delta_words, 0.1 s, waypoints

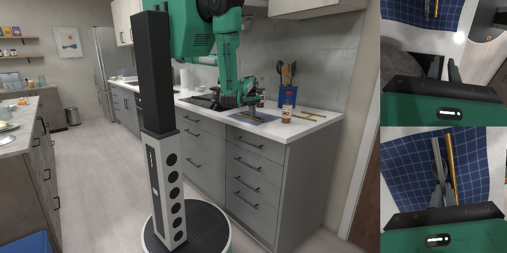R 381 394 1259, 11 98 -17, -86 0 -52, 11. L 229 277 1384, -2 100 3, -86 0 -51, 20. Base. Camera 414, -2 34 94, 100 5 0

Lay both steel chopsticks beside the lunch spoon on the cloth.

R down 1 tipaway 0 open 8 L right 1 near 1 tipaway 0 B500500500
